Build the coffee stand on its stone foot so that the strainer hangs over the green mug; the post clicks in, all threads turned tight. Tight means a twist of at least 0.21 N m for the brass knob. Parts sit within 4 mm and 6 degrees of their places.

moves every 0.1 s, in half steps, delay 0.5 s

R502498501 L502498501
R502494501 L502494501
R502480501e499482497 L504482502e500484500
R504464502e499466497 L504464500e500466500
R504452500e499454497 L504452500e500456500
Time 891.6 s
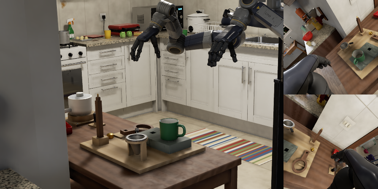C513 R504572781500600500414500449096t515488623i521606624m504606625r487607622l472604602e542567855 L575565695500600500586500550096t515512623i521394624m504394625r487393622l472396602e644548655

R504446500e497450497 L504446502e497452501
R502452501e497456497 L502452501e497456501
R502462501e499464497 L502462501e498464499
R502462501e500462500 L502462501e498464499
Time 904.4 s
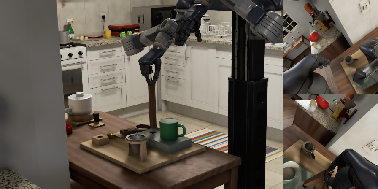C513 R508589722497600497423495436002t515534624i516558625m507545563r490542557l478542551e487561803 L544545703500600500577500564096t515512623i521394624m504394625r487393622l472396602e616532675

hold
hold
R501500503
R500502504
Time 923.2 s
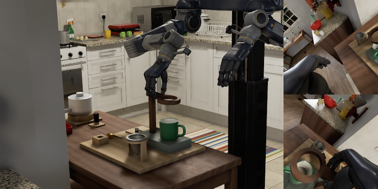C513 R513598715501600498426499433033t515522625i524570626m506569626r490543556l478542551e489561799 L580578672500600500577500564096t515512623i521394624m504394625r487393622l472396602e668564697

R395518541500452500500r500499505l501499504
R399536538502450501500r500500504l501499504
R407552536502450501500
R413566533499452502500r500500501
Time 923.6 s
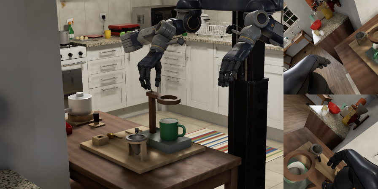C513 R503589718501600498441499419041t515519625i524574626m506574626r490541560l478540555e484557810 L580578672500600500577500564096t515512623i521394624m504394625r487393622l472396602e668564697

R424580531499452502500
R434590527499450502500
R447598521499450502500e513532482
R462602516501452503500e512526465
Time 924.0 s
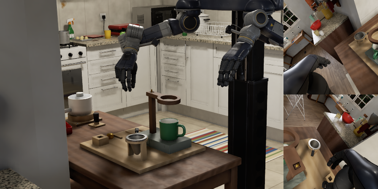C513 R481596726502600500474500403040t515519625i524574626m506574626r490540566l479539559e483562829 L580578672500600500577500564096t515512623i521394624m504394625r487393622l472396602e668564697

R475600510501454503500e515524453
R486590508499460502500e516520448
R494568506498470503500
R498542503501480503500
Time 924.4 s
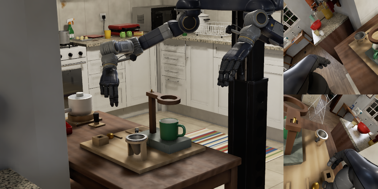C513 R466616732502600499510499401040t515519625i524574626m506574626r490540566l479539559e486570830 L580578672500600500577500564096t515512623i521394624m504394625r487393622l472396602e668564697

R500520504501490503500
hold
hold
hold
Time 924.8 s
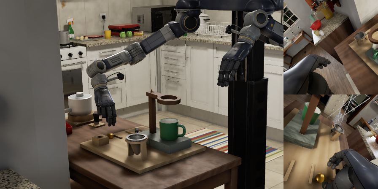C513 R462635733501600500539499408040t515519625i524574626m506574626r490540566l479539559e489575821 L580578672500600500577500564096t515512623i521394624m504394625r487393622l472396602e668564697

R502508501
R502520501
R502528501
R502530501t500502500i500498500m500499500
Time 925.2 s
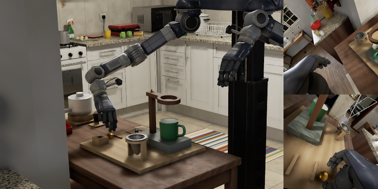C513 R462638733500600500543500410040t515519625i524574626m506574626r490540566l479539559e489575819 L580578672500600500577500564096t515512623i521394624m504394625r487393622l472396602e669564697

R502528501t500506499i499496499m500497499r500500499
R502522501500502500500t500501500i500499500m500499500r500501500
R501512503t500501500i500499500m500499500r500500501
Rt500499500i500501500r500500501
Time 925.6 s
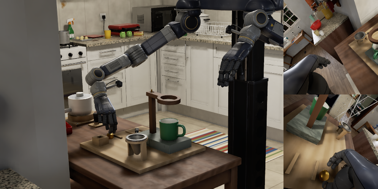C513 R462642733500600500543500410040t515519625i524574626m506574626r490540566l479539559e490576817 L580578672500600500577500564096t515512623i521394624m504394625r487393622l472396602e668564697

hold
Rt500504500i500495500m500496500
Rt500505500i500495500m500495500
Ri500495500m500495500
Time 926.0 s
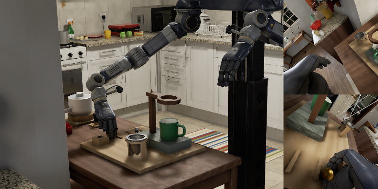C513 R462647733500600500542500409035t515522624i524572626m506572625r490540566l479539559e492578815 L580578672500600500577500564096t515512623i521394624m504394625r487393622l472396602e668564697

Rt500501500i500499500m500499500
Rt500505499i500498499m500498499r500500499
Rt500509498i500496499m500496498r500500497l500500498
Rt500505499i500497500m500498499l501500497
Rt500505499m500497499r500500497
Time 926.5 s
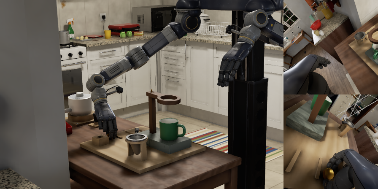C513 R462647733500600500542500409027t515526624i524567625m506568626r490540567l479539559e492578815 L580578672500600500577500564096t515512623i521394624m504394625r487393622l472396602e668564697

Rt501506499i499496499r500500497l501500497
Rt501507498m500496499r500500497
Rr500500497l500500498
R502494504500498500500t501509498i499495499m500495499r500500497l500500498
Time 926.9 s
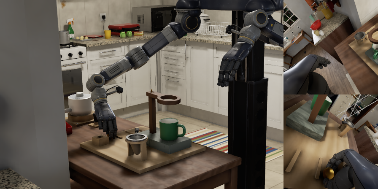C513 R462647733500600500542500409024t515528624i524566625m506566625r490540565l479539558e492578815 L580578672500600500577500564096t515512623i521394624m504394625r487393622l472396602e668564697

R502478504500494500500l500501498
R502456501500488500500r500501497l500501498
R507428500500474500500t501510498e481462488
R514404500500456500500i500494498l500501499e477446476
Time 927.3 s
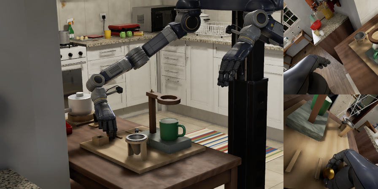C513 R462647733500600500542500409023t515528624i524566625m506566625r490540561l479539555e492578815 L580578672500600500577500564096t515512623i521394624m504394625r487393622l472396602e669564697

R525390497500446500500t501512497m500495498r499501499l500501499e480440464
R538384493500442500500i499494498m500494498e487438457
R551386489500440500500r500501499l500501499e493440451
R565394486501440498500r500501499e501444449
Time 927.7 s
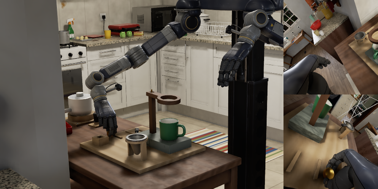C513 R462641733500600500548500412023t515528624i523565625m506565625r490540558l479540552e489574815 L580578672500600500577500564096t515512623i521394624m504394625r487393622l472396602e669564697

R576404484501440498500e508450446
R584412482501440498500e514454443
R594422481500440500500e519462443
R600432480500442500500e526470443
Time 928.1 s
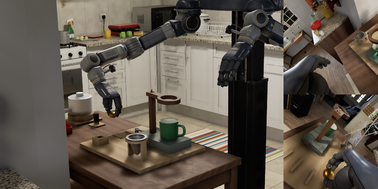C513 R468617731499600500579500439022t515528624i524565625m506565625r490541557l478541551e486561808 L579578672500600500577500564096t515512623i521394624m504394625r487393622l472396602e668564697

R600452480501446498500e531474442
R592472482501452498500
R563496490500466500500
R533516497500480500500
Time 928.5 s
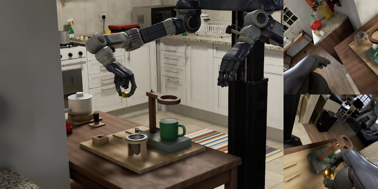C513 R485597727500600500598500480022t515528624i524565625m506565625r490542556l478541551e488552797 L580578672500600500577500564096t515512623i521394624m504394625r487393622l472396602e669564697

R511516502
hold
hold
hold
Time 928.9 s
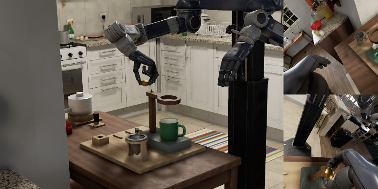C513 R505588722500600500598500519022t515528624i524565625m506565625r490542556l478541551e494548786 L580578672500600500577500564096t515512623i521394624m504394625r487393622l472396602e668564697

R502500504
R501504503
R500508504
R500510504
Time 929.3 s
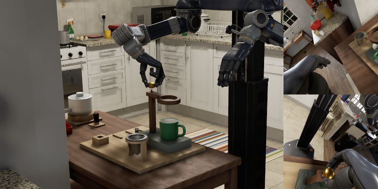C513 R507590722500600500597500525022t515528624i524565625m506565625r490542556l478541551e495549785 L579578672500600500577500564096t515512623i521394624m504394625r487393622l472396602e668564697

R500508504
R501508503
R501508503
R502508504
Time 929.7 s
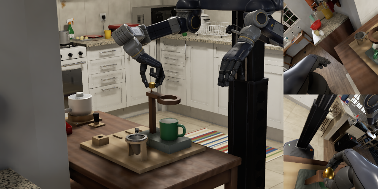C513 R508591722500600500597500524022t515528624i524565625m506565625r490542556l478541551e495550785 L580578672500600500577500564096t515512623i521394624m504394625r487393622l472396602e668564697

R501508506
hold
R501498503
hold
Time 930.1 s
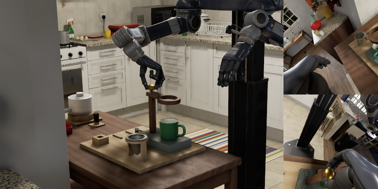C513 R507594722500600500597500524022t515528624i524565625m506565625r490542556l478541551e495551785 L580578672500600500577500564096t515512623i521394624m504394625r487393622l472396602e668564697

hold
hold
hold
hold
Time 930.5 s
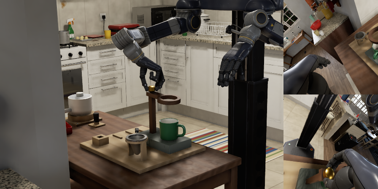C513 R507594722500600500597500524022t516528624i523565625m506565625r490542556l478541551e495551785 L580578672500600500577500564096t515512623i521394624m504394625r487393622l472396602e668564697

R502498504498514499500
R501498503498532499500t500511497i500496499m499495498r500501500
R501500503500554500500t500510497m499496498
R502500504500574500500t500509498
R501500506500584500500m500496499e469538580
R501500503498586499500t501511498
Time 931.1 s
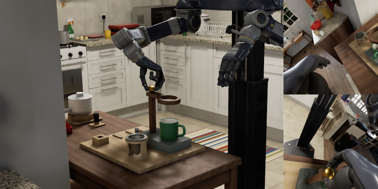C513 R507594722500600500598500520022t516528624i524565625m507565625r490542556l478541551e494552787 L580578672500600500577500564096t515512623i521394624m504394625r487393622l472396602e668564697

R501500503498586499500t501510498i499497500e481530576
R501500503500586500500t502511498
R501500503500586500500t502510497
R501500503500588500500t502507498i499497499m500497498e493508550
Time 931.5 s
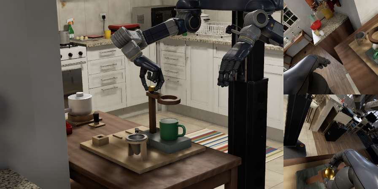C513 R507594722500600500598500478023t515527624i524565625m506565625r490543556l478541551e488559800 L580578672500600500577500564096t515512623i521394624m504394625r487393622l472396602e668564697

R503500502501588498500t502505499i500498499m500497499l500500501
R503500502498586499500t501504499m500498499r500499501
R501500503498586499500t502508498i500497499m500496499l501500502
R501500503500588500500t502511497i499496499m500495498l501500500
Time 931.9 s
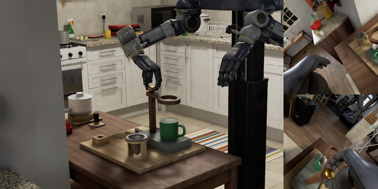C513 R507594722499600500564500423023t514528624i524565625m506566625r490543556l478541551e485565815 L580578672500600500577500564096t515512623i521394624m504394625r487393622l472396602e668564697

R502500501502588501500r500501499e503490457
R502500501500588500500l500500499
R502498501500588500500
R501498503500588500500e522490422
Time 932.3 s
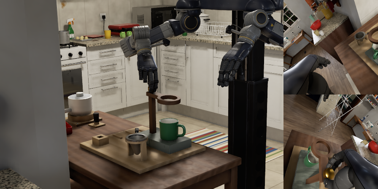C513 R507594722500600499504499400023t514527624i524565625m506566625r490542557l478541552e484565820 L580578672500600500577500564096t515512623i521394624m504394625r487393622l472396602e668564697

R499498502502588501500
R499498502502588501500
R501498503503588499500e537480422
R502500501503586499500e520428430
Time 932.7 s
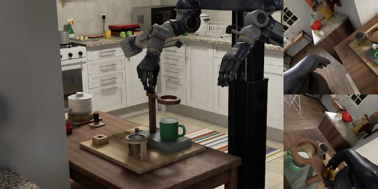C513 R508594722500600499443499418022t515528624i524565625m506566625r490543556l478541551e487564809 L580578672500600500577500564096t515512623i521394624m504394625r487393622l472396602e668564697

R501500503503586499500e515384434
R500498504500588500500e527384437
R500496504500588500500t503510498m500494499
R501496503500582500500
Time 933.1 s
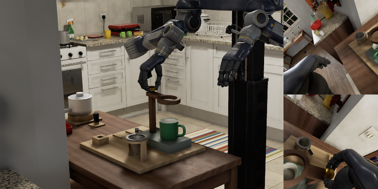C513 R508594722500600499405499470022t514528624i524565625m506566625r490543556l478541551e493562793 L580578672500600500577500564096t515512623i521394624m504394625r487393622l472396602e668564697

R501496503500562500500e537444464
R501496503498540499500t502508498m500496498e524460480
R501496503498520499500t500503499i500499499m500499499
R500498504501504498500t500499500i500501500m500501500e508484495
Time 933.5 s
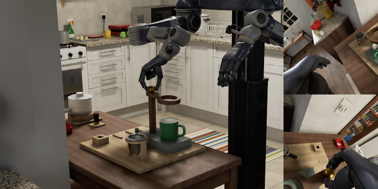C513 R508594722499600500406499534022t515528624i524565625m506566625r490543556l478541551e498540780 L580578672500600500577500564096t515512623i521394624m504394625r487393622l472396602e669563698

R500498504501500498500t500498500i500502500m500502500e504480500
R501498506500498500500t500497500i500503500m500503500e503488499
R502498504500486500500t500496500i500504500m500504500e501482503
R500498504500468500500t500494500i500506500m500506500r500499502l500499501
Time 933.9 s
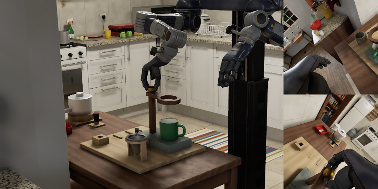C513 R508594722499600500427500569023t515528624i524565625m506566625r490543556l478541551e504532775 L580578672500600500577500564096t515512623i521394624m504394625r487393622l472396602e668564697

R500498504500440500500r500498506l501498505
R500500504500416500500r500499504l500499504e467472541
R500500504498404499500r500499503l500499503e462464554
R500498504498398499500r500500502l500500502
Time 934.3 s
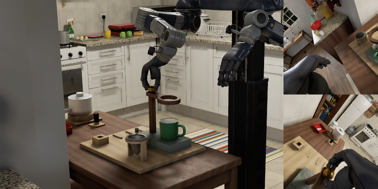C513 R508594722500600501426499568028t515525624i524568625m506569625r490543556l478541551e504528775 L580578672500600500577500564096t515512623i521394624m504394625r487393622l472396602e668564697

R501498503500396500500e457472572
R501500503500396500500r500500502
R501500503500396500500r500500502l500500502e458484590
R501498503500398500500
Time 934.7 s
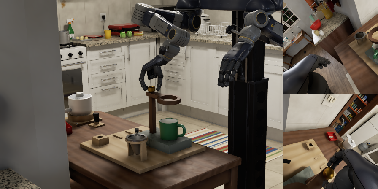C513 R508594722500600501403500524039t515520624i524573625m506574625r490541561l478540555e498522784 L580578672500600500577500564096t515512623i521394624m504394625r487393622l472396602e668564697

R501498503498406499500r500500502e469502584
R502500504499412497500l501500501
R501498503499420497500
R497498501498430499500r500499501e486524538
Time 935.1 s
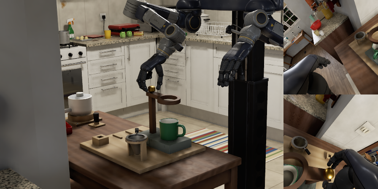C513 R508594722500600501415500448039t515520624i524573625m506574625r490541563l478540557e488517801 L580578672500600500577500564096t515512623i521394624m504394625r487393622l472396602e668564697

R497498501498436499500
R500498500498436499500
R502498501498432499500e483606516
R501500503499430502500e491626499
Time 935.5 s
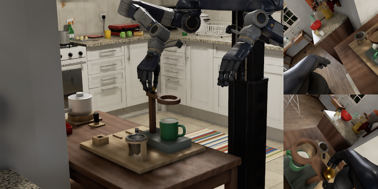C513 R508594723500600501469501405039t515520624i524573625m506574625r490541565l479539559e483519817 L580578672500600500577500564096t515512623i521394624m504394625r487393622l472396602e668564697

R500500504499426502500e505620477
R500500504502412501500
R501502503502400501500
R502500501499394502500
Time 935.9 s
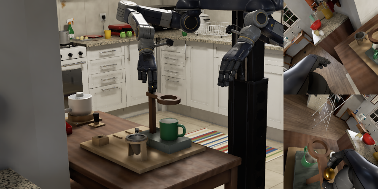C513 R508594722500600500518500402039t515520624i524573625m506574625r490540566l479539559e480532822 L580578672500600500577500564096t515512623i521394624m504394625r487393622l472396602e668564697

R502498501499394502500t500504500i500496500m500495500
R501498503500400500500e541476396
R501498503500412500500t500504500i500496500m500495500
R500496504499436502500t500503500i500496500m500495500
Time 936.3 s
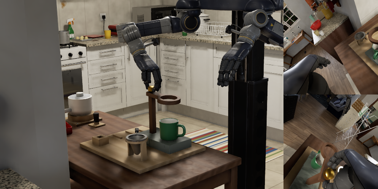C513 R507594722500600500571500430039t515520624i524573625m506574625r490540566l479539559e482550812 L579578672500600500577500564096t515512623i521394624m504394625r487393622l472396602e668564697

R500498504499460502500t500503500i500496500
R499498506500482500500t500501500i500501500m500500499
Rt500505499i499500500m500500499r500500498l500500499
Rt501509498i499498499m500498499r500500497l500500497
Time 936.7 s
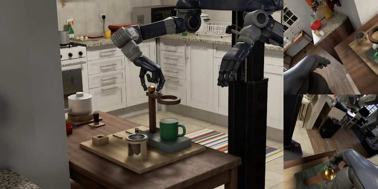C513 R508594722501600500600499499032t515523624i524570625m506570625r490540566l479539559e490547792 L580578672500600500577500564096t515512623i521394624m504394625r487393622l472396602e668564697

Rt501509498m500497499
R503500502501504503500t501510498i500496499m500495499r500500497
R502498504499516502500r500500497l501501498
R502498504500534500500l501501498e481508531
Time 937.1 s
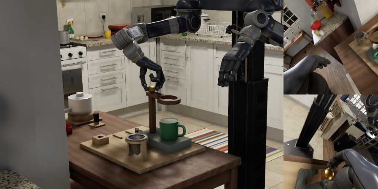C513 R508594722501600500597499524028t515524624i524568625m506567625r490540566l479539559e493546787 L580578672500600500577500564096t515512623i521394624m504394625r487393622l472396602e668564697

R502500504500560500500t501510498i499497500m500496499r500500497l500501498
R501500506500576500500l500500498e461516577
R501498506498584499500r499500497l500500498
R502500504498586499500t502510498i500496499m500495499r499501498l500500498e470514583
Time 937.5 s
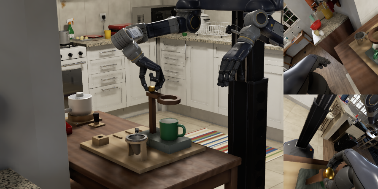C513 R507594722500600500598500522024t515527624i523566624m506565624r491540562l479540556e492546788 L580578672500600500577500564096t515512623i521394624m504394625r487393622l472396602e668564697

R501500503500588500500
R501500503500588500500r500501499l500501499e481492573
R501500503498586499500
R501500503500584500500t502511497r500501499l500501499
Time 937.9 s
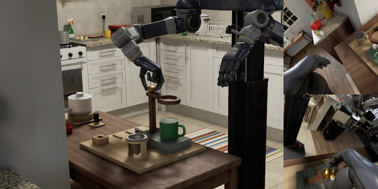C513 R507594722500600500597500475023t514527624i523565625m507565625r491540559l479541553e485550803 L580578672500600500577500564096t515512623i521394624m504394625r487393622l472396602e669564697

R501500503500582500500e492452528
R502500504500578500500e495456511 Le497500498
R502500504500576500500t503510498m499494498r500501499
R501500503500576500500
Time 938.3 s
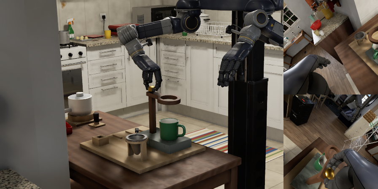C513 R507594722500600500561500421023t514527624i524564625m507565625r490541557l478541552e480548819 L580578672500600500577500564096t515512623i521394624m504394625r487393622l472396602e668564697

R501500503502578501500
R501500503502584501500
R501500503501588503500
R501500503501588503500e523494418
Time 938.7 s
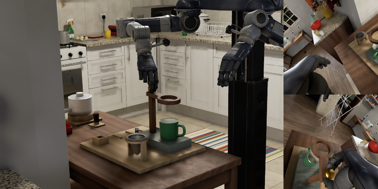C513 R508594722500600500499500400022t514528624i524565625m507565625r490542556l478542551e479539822 L580578672500600500577500564096t515512623i521394624m504394625r487393622l472396602e668564697

R501500503502588501500
R501498503502588501500
R501498503502588501500e539510418
R500498504502588501500e544502421 Le499498497
